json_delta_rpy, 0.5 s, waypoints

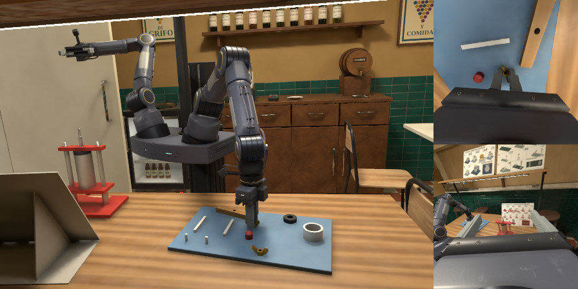R 271 -354 559, 70 71 -7, 71 -71 -3, 110. L 402 573 29, -1 0 -100, -100 -3 1, 15. Base. Camera 1171 990 491, -80 -55 -25, -55 83 -5

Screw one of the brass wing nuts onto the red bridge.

{"right": {"position": {"x": 0.0, "y": 0.1, "z": 0.1}, "rotation": {"roll": 0.0, "pitch": -0.1, "yaw": 0.0}}, "left": {"position": {"x": 9.1, "y": -53.9, "z": 55.6}, "rotation": {"roll": 0.0, "pitch": -0.1, "yaw": 0.5}, "grip": 0.00}}
